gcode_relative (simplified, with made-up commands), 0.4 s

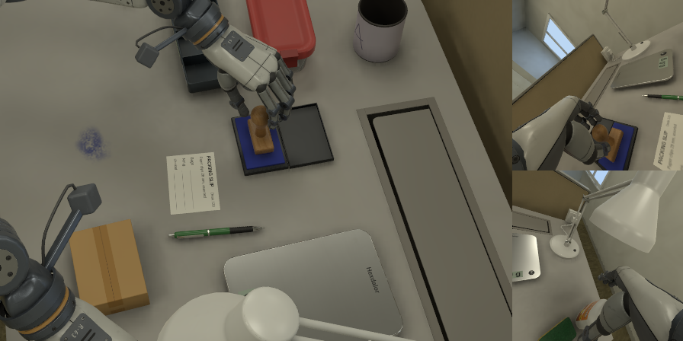R 509 9 236, 0 0 -100, 100 0 0, 96, tips 15 -12 123, 21 106 124, 4 106 125, -13 107 122, -28 104 102. L 377 474 81, 26 1 -96, -96 -4 -26, 40, tips 15 -19 125, 21 -73 125, 4 -74 126, -12 -70 122, -28 -73 109. Camera 783 -170 1103, -29 46 -84, 84 55 1

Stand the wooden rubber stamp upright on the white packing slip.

T2 G91 G1 X0.0 Y0.0 Z0.0 A0.0 B0.0 C0.0 S28.9
T2 M100 (thumb) 0.0 -6.7 0.0
T2 M100 (index) 0.0 5.1 0.0
T2 M100 (middle) 0.0 6.0 0.1
T2 M100 (ring) 0.0 4.2 0.1
T2 M100 (little) 0.0 5.2 0.0
